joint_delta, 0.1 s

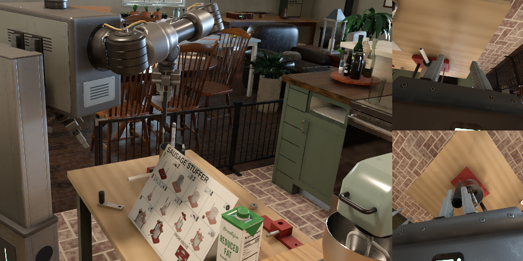R joints 101 4 -110 88 -63 3 -40, 565 -6 349, 17 12 -98, 58 -81 0, 16. L joints 44 47 -126 139 48 -70 38, 298 186 175, 43 -25 -87, 50 87 0, 56. Torso joints 928. Base. Camera -752 -1031 852, 78 51 -36, 57 -82 7

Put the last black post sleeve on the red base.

R496500498501502496500484
